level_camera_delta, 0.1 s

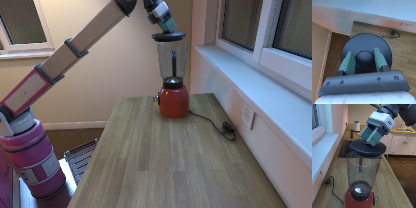R 53 65 821, 55 81 21, 37 -1 -93, 50. Camera 490, -3 46 89, 100 6 0

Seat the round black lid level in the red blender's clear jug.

R515510520500500500490
